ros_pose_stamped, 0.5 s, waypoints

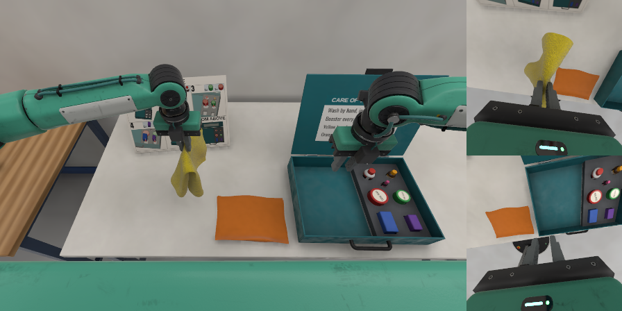R 420 -270 331, 1 -1 -100, 1 -100 1, 24. L 519 138 281, 0 0 -100, -2 -100 0, 8. Base. Head 0 54. Camera 128 -1 787, 58 0 -82, 0 -100 0
right_pose: {position: {x: 0.4199, y: -0.2704, z: 0.3312}, orientation: {x: 1.000, y: 0.003, z: 0.005, w: 0.003}}
right_gripper: {position: 0.0241}
left_pose: {position: {x: 0.5189, y: 0.1379, z: 0.2807}, orientation: {x: 1.000, y: -0.008, z: -0.001, w: 0.001}}
left_gripper: {position: 0.0083}
base: {forward: 0.0000, left: 0.0000, turn_left: 0.000}
head: {pan: -0.002, tilt: 0.951}

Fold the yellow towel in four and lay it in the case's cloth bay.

right_pose: {position: {x: 0.4193, y: -0.2705, z: 0.3312}, orientation: {x: 1.000, y: 0.003, z: 0.005, w: 0.002}}
left_pose: {position: {x: 0.5355, y: 0.1150, z: 0.2901}, orientation: {x: 1.000, y: -0.009, z: 0.001, w: 0.003}}
left_gripper: {position: 0.0054}
